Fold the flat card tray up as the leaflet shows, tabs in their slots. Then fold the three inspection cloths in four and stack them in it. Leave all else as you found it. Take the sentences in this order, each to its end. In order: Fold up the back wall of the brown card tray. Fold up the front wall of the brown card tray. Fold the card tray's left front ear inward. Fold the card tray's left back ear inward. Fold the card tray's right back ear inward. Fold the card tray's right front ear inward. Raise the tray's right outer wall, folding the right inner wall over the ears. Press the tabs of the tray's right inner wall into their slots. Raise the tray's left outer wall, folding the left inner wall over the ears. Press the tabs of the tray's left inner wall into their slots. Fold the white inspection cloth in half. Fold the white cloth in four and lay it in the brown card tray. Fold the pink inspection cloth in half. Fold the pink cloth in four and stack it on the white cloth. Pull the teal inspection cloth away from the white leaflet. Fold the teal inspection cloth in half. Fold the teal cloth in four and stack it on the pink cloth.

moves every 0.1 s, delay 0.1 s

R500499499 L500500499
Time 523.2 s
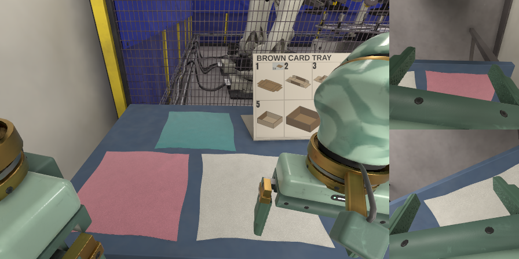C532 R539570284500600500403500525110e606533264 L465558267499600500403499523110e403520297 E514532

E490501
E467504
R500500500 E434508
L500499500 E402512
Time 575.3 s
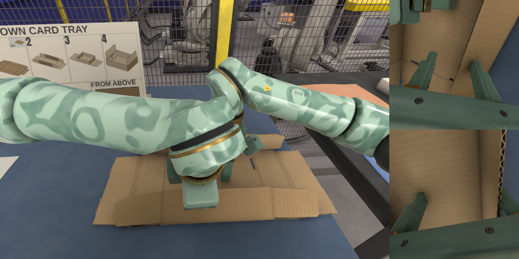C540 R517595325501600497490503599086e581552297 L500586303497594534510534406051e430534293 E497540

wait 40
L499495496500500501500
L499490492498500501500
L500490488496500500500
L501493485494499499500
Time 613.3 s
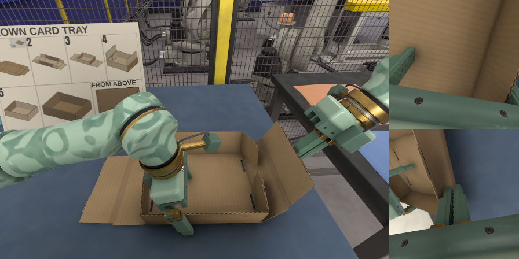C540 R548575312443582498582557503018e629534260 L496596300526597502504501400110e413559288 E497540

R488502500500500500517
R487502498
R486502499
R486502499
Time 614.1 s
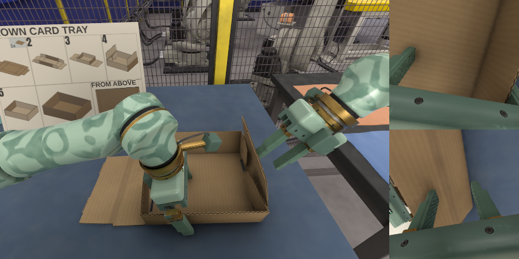C540 R537577312443582498582557503050e624533267 L496596300526597502504501400110e413559288 E497540

R486504499
R486504499
R487504499e493496508
R488503499
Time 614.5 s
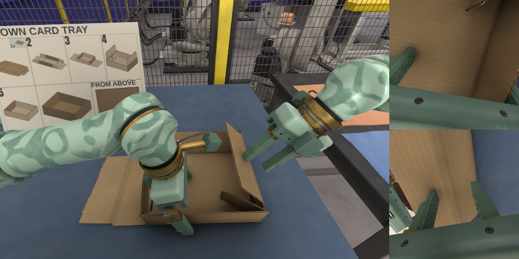C540 R531579312443582498582557503049e622533271 L496596300526597502504501400110e413559288 E497540

R490501499
R493501499
hold
hold
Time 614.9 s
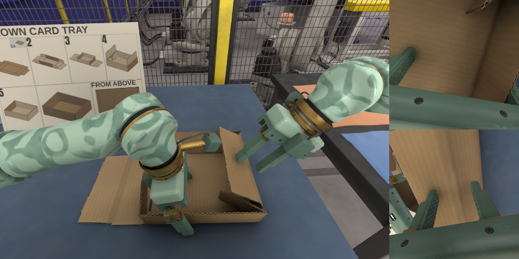C540 R528580312443582498582557503050e620532273 L496596300526597502504501400110e413559288 E497540

hold
R503497500
R508493500
R511493501
R513495501
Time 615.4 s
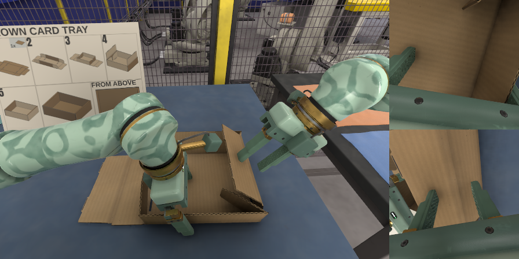C540 R530578312443582498582557504050e621532272 L496596300526597502504501400110e413559288 E497540

R514497501
R512499500
R509500500
R505501500
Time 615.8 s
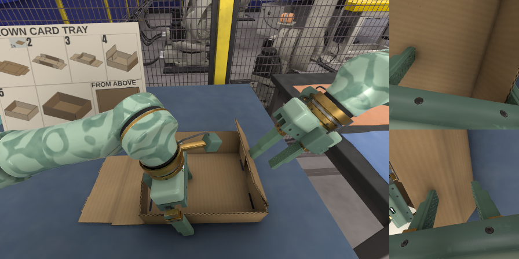C540 R535577312443582498582558504050e623532269 L496596300526597502504501400110e413559288 E497540

R500503500
R497504500
R495504500500500499500
R494504499500500497500
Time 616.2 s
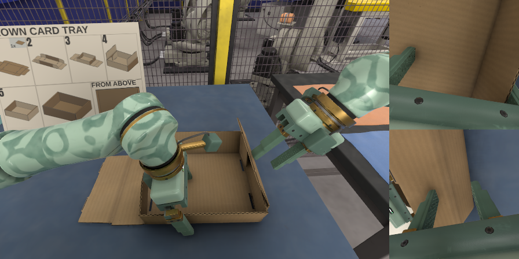C540 R536577312443582498582557504050e624533268 L496596300526597502504501400110e413559288 E497540

R493504499500500494500
R493504499500500492500
R495503499500500489500
R496503499500499486500
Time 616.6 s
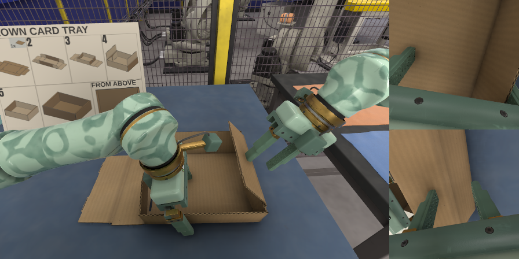C540 R533579312449586498586551503050e621531272 L496596300526597502504501400110e413559288 E497540

R497503499500499484500
R497504499500500485500
R498503499500500490500
hold
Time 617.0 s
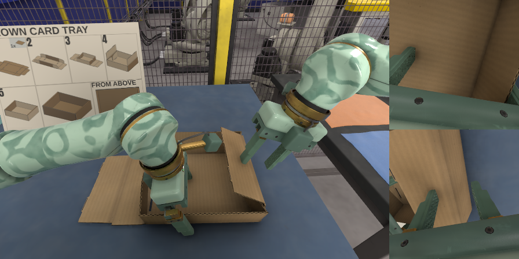C540 R532579312467595499594533504050e613524278 L496596300526597502504501400110e413559288 E497540

hold
R502498500500499504500
R505494500500499509500
R510492500500500512500
